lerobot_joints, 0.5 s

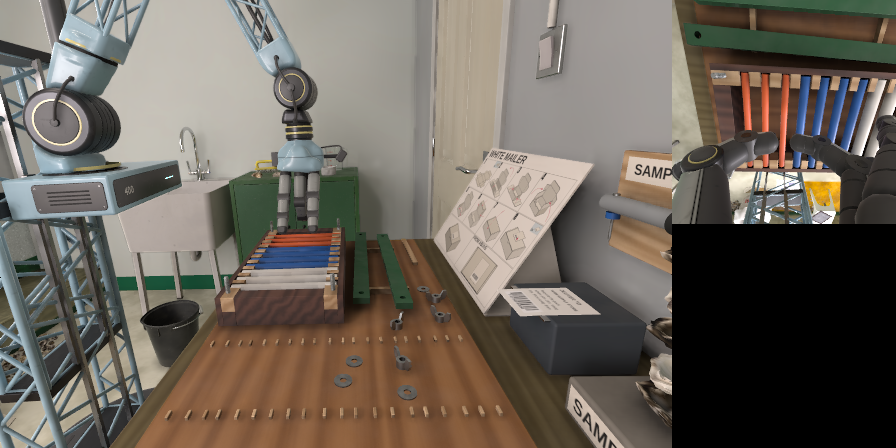R joints -6 25 -10 129 6 27 86, 548 -38 124, 0 -3 -100, -8 -100 3, 14, tips 0 -19 158, 30 119 161, 0 18 160, -30 120 161. Torso joints 566. Camera 596 -820 322, 3 96 -27, 100 -4 -5
{"j1.pos": -5.7, "j2.pos": 24.7, "j3.pos": -10.4, "j4.pos": 129.2, "j5.pos": 5.6, "j6.pos": 26.5, "j7.pos": 85.7, "grip.pos": 9, "thumb_x.pos": 0.0, "thumb_y.pos": -19.3, "thumb_z.pos": 157.7, "index_x.pos": 30.3, "index_y.pos": 119.0, "index_z.pos": 161.4, "middle_x.pos": 0.0, "middle_y.pos": 17.5, "middle_z.pos": 160.3, "ring_x.pos": -30.3, "ring_y.pos": 119.7, "ring_z.pos": 161.4, "t1.pos": 566.1}

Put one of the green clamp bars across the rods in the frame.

{"j1.pos": -3.3, "j2.pos": 23.6, "j3.pos": -8.8, "j4.pos": 129.1, "j5.pos": 7.3, "j6.pos": 27.4, "j7.pos": 83.2, "grip.pos": 9, "thumb_x.pos": 0.0, "thumb_y.pos": -19.8, "thumb_z.pos": 157.9, "index_x.pos": 30.3, "index_y.pos": 125.6, "index_z.pos": 156.0, "middle_x.pos": 0.0, "middle_y.pos": 17.7, "middle_z.pos": 160.2, "ring_x.pos": -30.3, "ring_y.pos": 124.9, "ring_z.pos": 156.2, "t1.pos": 566.1}
